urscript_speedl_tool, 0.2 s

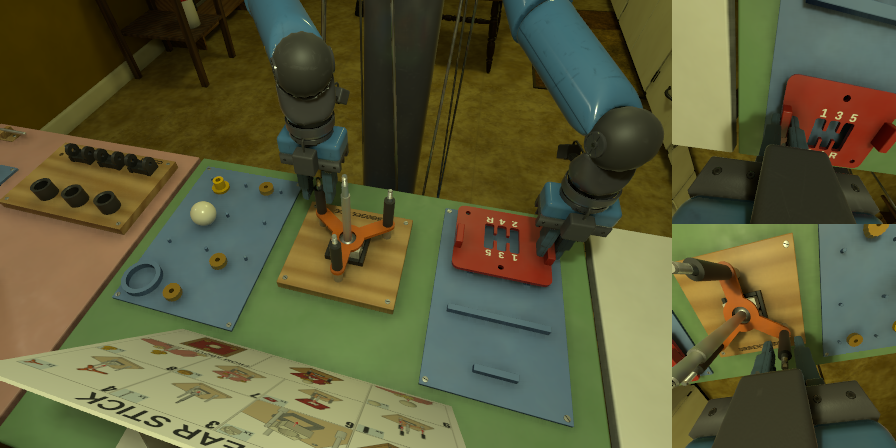R -53 457 445, 0 100 0, -96 0 29, 30. L 326 526 362, 0 100 0, -96 0 28, 13. Base. Camera 558, -4 77 63, 100 6 0

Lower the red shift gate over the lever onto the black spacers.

speedl(in_tool([0.000, 0.000, 0.000, 0.00, 0.00, 0.00]), a=5) # right
rq_move(174) # right
speedl(in_tool([0.000, 0.000, 0.000, 0.00, 0.00, 0.00]), a=5) # left
rq_move(254) # left
set_base([0.000, 0.000, 0.00])
